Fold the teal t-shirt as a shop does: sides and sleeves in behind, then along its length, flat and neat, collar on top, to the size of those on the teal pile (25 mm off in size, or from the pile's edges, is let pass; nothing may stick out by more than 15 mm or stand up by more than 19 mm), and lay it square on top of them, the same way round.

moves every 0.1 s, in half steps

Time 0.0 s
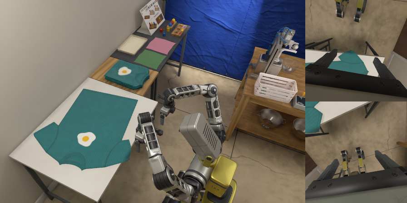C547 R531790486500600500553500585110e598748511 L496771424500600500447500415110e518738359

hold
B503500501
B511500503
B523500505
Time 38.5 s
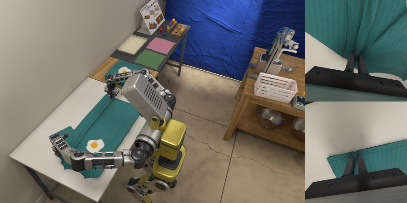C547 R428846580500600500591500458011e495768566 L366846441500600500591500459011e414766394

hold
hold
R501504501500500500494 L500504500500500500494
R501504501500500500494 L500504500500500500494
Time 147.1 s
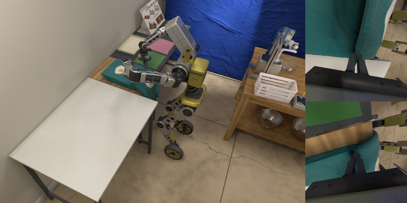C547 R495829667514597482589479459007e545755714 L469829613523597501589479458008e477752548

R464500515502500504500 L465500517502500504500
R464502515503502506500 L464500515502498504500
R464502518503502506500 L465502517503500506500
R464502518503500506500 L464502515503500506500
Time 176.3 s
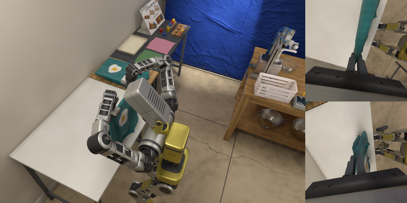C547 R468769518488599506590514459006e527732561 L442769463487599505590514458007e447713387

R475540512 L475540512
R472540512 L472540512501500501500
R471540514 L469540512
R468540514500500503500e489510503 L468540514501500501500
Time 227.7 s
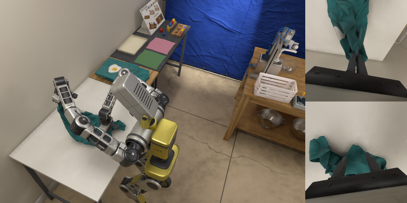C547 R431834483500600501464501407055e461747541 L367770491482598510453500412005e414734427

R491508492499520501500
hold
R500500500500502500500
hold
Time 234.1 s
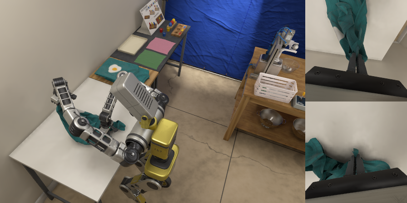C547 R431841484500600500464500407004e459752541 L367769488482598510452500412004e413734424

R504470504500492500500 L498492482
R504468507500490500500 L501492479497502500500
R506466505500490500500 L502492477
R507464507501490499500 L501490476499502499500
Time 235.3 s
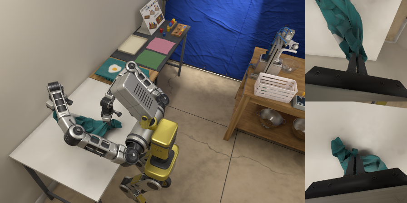C547 R436814491499600500493500400004e472738550 L368763471485599507447498415004e412730408

R520434546501468499500 L513486454497508497500
R522430553500468500500 L514486450497508497500
R523428560500468500500 L517486450497508497500
R525426564501468499500 L518484448497508497500
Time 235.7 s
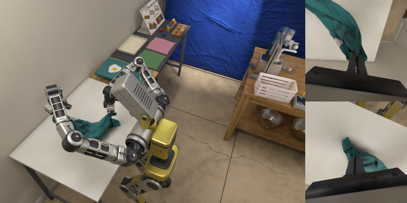C547 R440799502499600500516500401004e484736559 L371760461487599506442498419004e413729398

R525424567501468499500 L521486446497508497500
R523424569501468499500 L522486447497510497500e511492450
R523426569501468499500 L522488450497510497500
R523426566501468499500 L521488451497508497500
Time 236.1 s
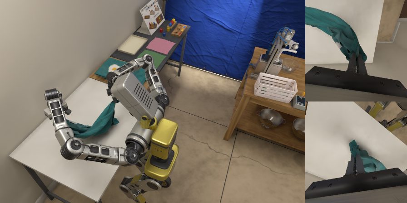C547 R445783517500600500539500408004e498736566 L376757449489599505437497423004e415728388

R522428559500468500500e544496511 L523490453496508496500
R517432552500468500500e536494506 L524490457496508496500
R516434545501470499500e526492502 L526492461497508497500
R513438539501474499500e523484496 L523494464498508496500
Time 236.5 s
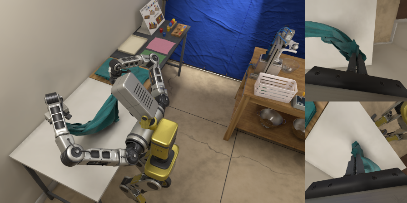C547 R449768528500600500559500419004e506735568 L381755440492600503432497427004e417729380

R511440535500476500500e525474491 L522494465498508496500
R511442532500476500500e526468486 L523494467498508496500
R511444532501478499500e526466484 L523494470497508497500
R511446529503480500500e523466481 L522494471497508497500
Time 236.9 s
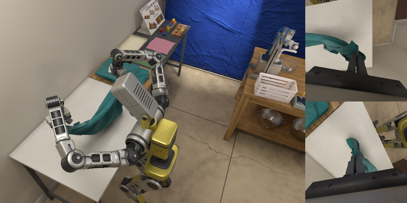C547 R452756535500600500572500430004e511729565 L386754433495600503428498431004e418730374

R508448527501480501500e519470482 L520496472497506497500
R509452525500480500500e511478486 L520498472498506496500
R506454522500480500500e509478484 L520496475498506496500
R505458521501482499500e513470477 L519496477497506497500
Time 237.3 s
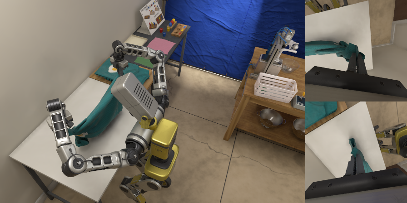C547 R453745541500600500581500442004e514723562 L390753427497600502425499434004e420732369

R506458520501484499500e516464471 L519498480499506499500
R506462517500484500500e517464470 L519500480500506497500
R505464515501484501500e516466468 L518498481500506497500e514498483
R503466514501486501500e512468467 L517498485499504499500e517492485
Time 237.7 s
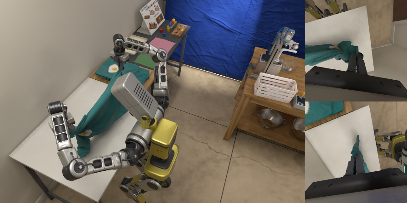C547 R455737544500600500588500452004e517716555 L394753423499600501422500437004e422732365

R505470513500488500500e507472469 L515498487499504499500e514494488
R503476511500490500500e505476472 L512500487497504497500e510496490
R500486506e504484481 L508500491
R500494503 L503500497
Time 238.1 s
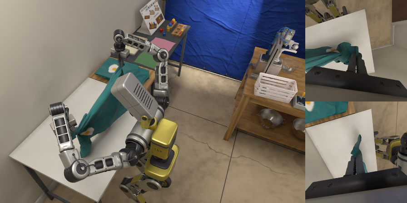C547 R455732546500600500591500458004e519711550 L397753421500600500421500439004e425731363

hold
R501500501500498500500
R500500500
hold
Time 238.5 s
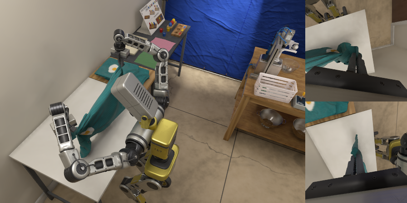C547 R455732547500600500591500459004e519711550 L397753421500600500421500439004e425731363

hold
hold
hold
hold
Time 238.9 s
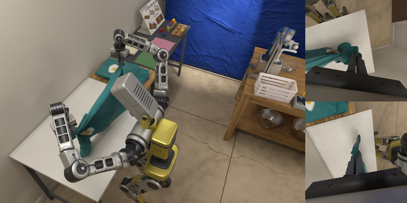C547 R455732547500600500591500458004e519711550 L397753421500600500421500439004e424731363

hold
hold
hold
hold
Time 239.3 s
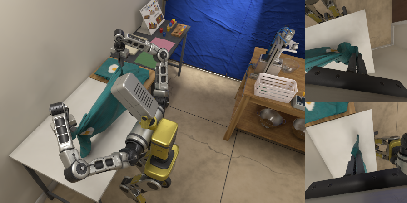C547 R455732547500600500591500458004e519711550 L397753421500600500421500439004e424731363

hold
hold
hold
hold
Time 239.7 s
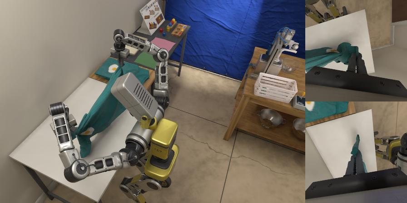C547 R455732547500600500591500458004e519711550 L397753421500600500421500439004e424731363

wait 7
R500494500 L500494500
R500482500e499482499 L500482500e501482499
R500468500e500464500 L500468500e501466499
R500456500e500454500 L500456500e501456499
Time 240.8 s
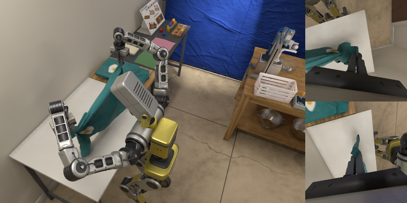C547 R455728547500600500591500458004e519707550 L397749421500600500421500439004e425727363

R501446501e497454497 L501446499e501454501
R500446500e496454496 L500446500e500454503
R500454500e499456499 L500454500e500458500
R500456500e499456499 L499458499e500458500
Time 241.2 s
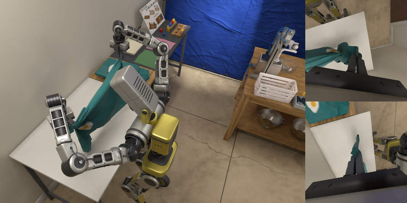C547 R455717546500600500591500458004e518697549 L397738421500600500421500439004e425718364

R501458501e500458500 L499458499e501458499
R500460500e500458500 L500458500e501458499
R500460500e500458500 L500458500e501460499
R500458500e500458500 L500460500e500460497
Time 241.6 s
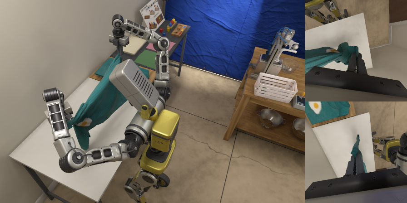C547 R455708547500600500591500458004e518688549 L397729421500600500421500439004e425708364

R500458500e500458500 L500460500e500460497
R501462501e501460501 L500462500e500460497
R501470501e504462504 L500468500e500464494
R500482500e504474504 L500482500e500478494
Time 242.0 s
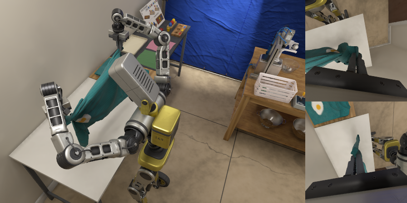C547 R455700547500600500591500458004e519680549 L397721421500600500421500439004e425700363

R500494500 Le501492496
hold
hold
hold
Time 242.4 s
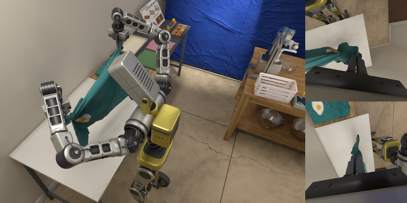C547 R455700547500600500591500458004e519679550 L397721421500600500421500439004e425699363

hold
hold
hold
hold
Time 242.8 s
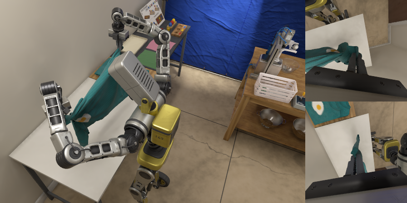C547 R455700547500600500591500458004e519679550 L397721421500600500421500439004e425699363

hold
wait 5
L500500500501488501500
L500500500501476501500
R501498501 L500500497500468500500
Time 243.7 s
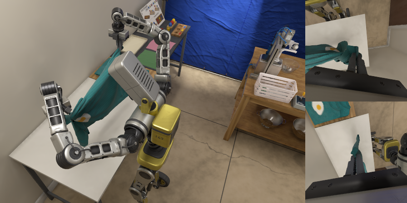C547 R455700547500600500591500458004e519679550 L397721421500600501428500430004e425699363

L500500497500462500500
R500498503501500501500 L499500499500458500500
L499500499500458500500
R500498500 L500500500500454503500e508492497
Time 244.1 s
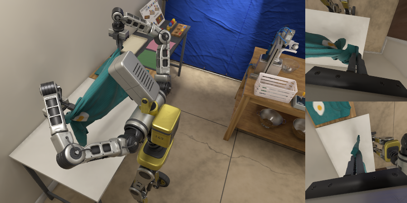C547 R455699547499600501591501458004e519679550 L397721420500600500453500412004e425699362

R500496500 L500500500500452503500
R500496503501500501500 L500500500500448500500
L499500499501446499500e508492497
L499500499501444501500
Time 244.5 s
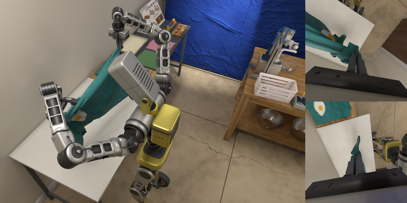C547 R455699547499600501591502458004e519678550 L397721420499600501489501401004e427697362

R501498501501500501500 L500500497501442501500
L500500497500438500500
R500496503500500503500 L499500499500436500500e513490498
L499500499501434501500
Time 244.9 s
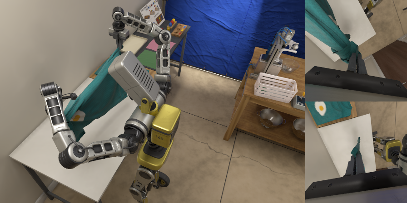C547 R455699548497600502591503458004e520679550 L396721420499600501534501406004e429695362

R500498503e497506506 L499500499501432501500
R500498503501500501500e499504507 L500502497501430501500
R499498504 L499500499501430501500
R500496503501500501500 L499500499503428500500
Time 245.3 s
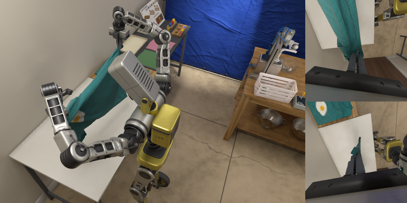C547 R455698548496600502591504458004e519679551 L396721420497600501576503435004e431694361

R501496501501500501500 L500500497503426500500
R500496503 L498502496501426501500e503502497
R500498503501498501500 L498502496500426500500
R500498503503498503500 L499500499501424499500e496506499
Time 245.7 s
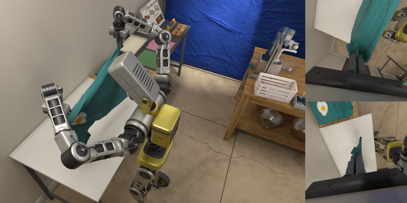C547 R455698548495600503591506458004e520679550 L396722419497600501599503483004e432693361

R500496503 L499500499503424500500
R500496503500500503500e499506507 L500502497503424500500
L500500497503424500500e500502497
R500498503501500501500 L500500500503424500500
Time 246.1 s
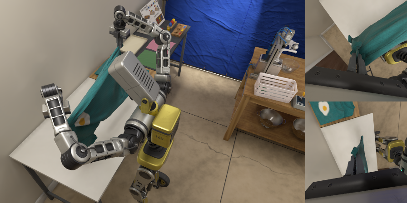C547 R455697549493600503591507458004e520680551 L396722419496600502592502538004e431694360

R500498503501500501500 L499502499503426500500
L499500499503426500500
R500496503500500503500 L499500499503426500500e499504499
L499500499503428500500
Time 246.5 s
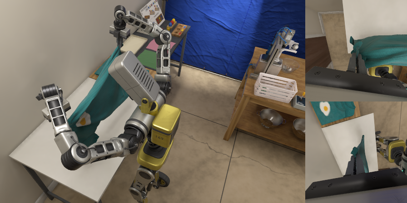C547 R455697550492600504590509458004e520680551 L396722419495600503559501581004e432694360

R500496503501500501500 L500502497501430499500
R500498503501500501500 L500500497503430500500e497504497
R500498503 L500500500503432500500
R499498501501500501500 L499500499504434498500
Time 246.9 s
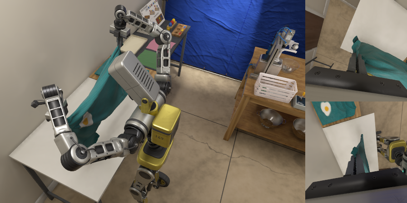C547 R455696550491600504590510458004e520680552 L396722419495600502513498599004e431695359

R499498501e497506506 L499500499504436498500e499504499
R501496501500500503500 L500500497504436498500
R500498503500500503500 L499502499503438500500
R500498503 L500500500503442500500
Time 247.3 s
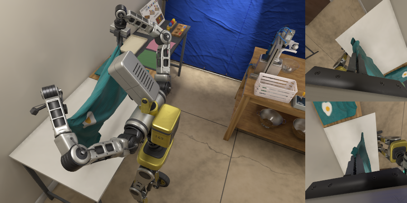C547 R454696550490599505590511458004e520681552 L395723418494600503467496594004e432695359

R500498500501500501500 L500500500503446500500e496506499
R500498500 L500500497504448498500
R499498501 L500500497504450498500
R500498503501498501500 L500500500503452500500
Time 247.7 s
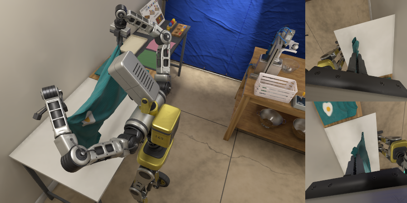C547 R454696551489599505590512458004e520681552 L395723418494600503435493576004e432696358

R500498503 L500500500501454499500
R500498500500500503500 L500500500501458499500e497504500
R500498500 L499500499503462500500
R500498500 L499500499503464500500
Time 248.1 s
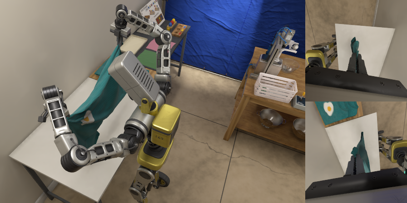C547 R454695551488599506590513458004e521681553 L395723418493600503415493553004e431696358

L500500500503468500500
L500500500501480499500
hold
L500500500500500500500
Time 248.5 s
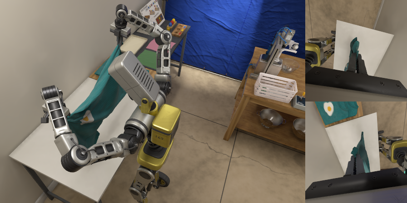C547 R454695551488599506590513458004e521681553 L395723418494600503409493542004e432695358

hold
hold
hold
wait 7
R504500501503500503500 L505498494501500501500
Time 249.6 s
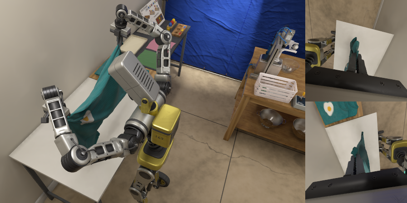C547 R454695551488599506590513458004e521681553 L395723418493600503410493542004e432695358

R510500501503500506500 L510500490
R516500501502500507500 L512500487502500504500
R516500501502500507500e519514515 L511500488
R513502501504500507500e513518518 L511500488500498503500
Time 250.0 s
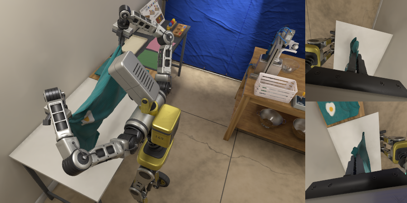C547 R457695551483598507589518459004e525683554 L397723416491600504410490542004e433697355

R511504502504500507500e515518517 L509500487501498501500e500518486
R513506501503500506500 L509500487503500503500e495524485
R513504501503500506500 L509502487e497520486
R513506501503500506500 L510502490500500503500
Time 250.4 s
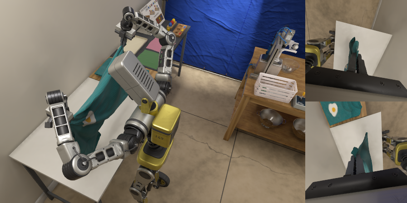C547 R459696551479597510588523459004e528686557 L400723413489599506410488542004e433701352

R511506502502500504500e510518512 L508502491500500503500
R509508503502500504500e503520514 L507502493500500503500
R507508501e503518514 L504504493
R506508500500500503500 L503502494501500501500
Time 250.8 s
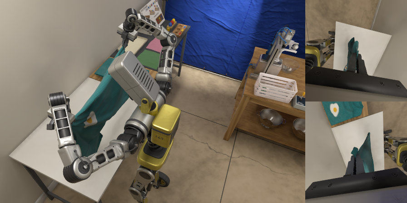C547 R461698552476596511588526460004e530690560 L401724412488599506410487542004e434703350

R503510500 L503504497
R500512500 L500508500
R499514501 L497512500
R497516503 L496516502
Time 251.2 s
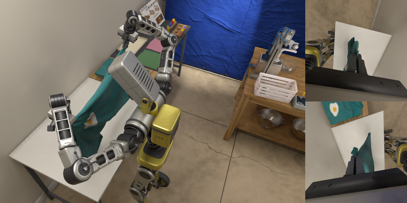C547 R462701552475596511587527459004e531691562 L401725411487599506410486542004e434704349

R499518501500500497500 L496520502
R497520500 L494524503
R496522502 L492526503
R493524504 L490526505
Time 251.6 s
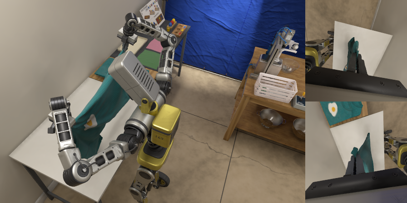C547 R461705552477597511588526459004e531693563 L400730412487599506410486542004e433706349

R492526506499500499500 L487528505
R486528506 L483530506
R480530509500500497500 L480532509
R476532511 L476534511
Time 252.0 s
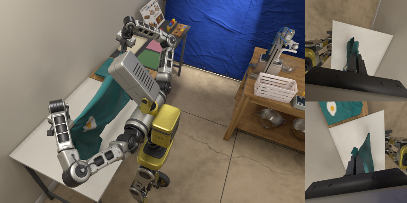C547 R458711553478597510588524459004e529695565 L396737413488599506410486542004e432708349

R474536514499500499500 L471534514500500503500
R471538514499500499500e487504505 L467536515
R467538515499498499500e484502502 L465538517
R462540517500498497500e480502503 L462540517501498501500
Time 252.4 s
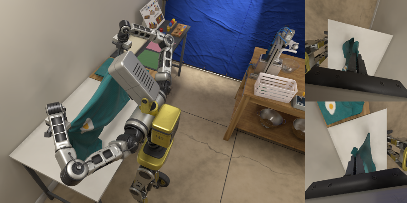C547 R452719556480597509589523459004e527697566 L390744417487599506411485542004e429709351

R461540518 L460542517
R461542518499500499500 L458542518500500503500
R460542520 L457542520502500504500
R460542520 L458542521e484498520
